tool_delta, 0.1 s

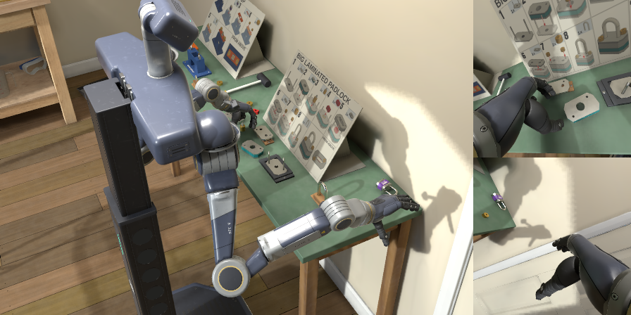R 372 1163 1080, 57 82 -5, 59 -37 71, 96, tips 15 -12 123, 21 106 124, 4 106 125, -13 107 122, -28 104 102. L -35 1279 1680, 10 99 -12, -75 0 -67, 56, tips 15 -11 124, 24 -82 125, 6 -82 125, -10 -40 67, -22 -39 60. Base. Camera 1346, -3 64 77, 100 5 0

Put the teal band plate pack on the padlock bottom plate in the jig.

R500500500t500500500r500500500 L516505502500494500501t500500500i500499500m501500500r500499500l500500500 B500500500
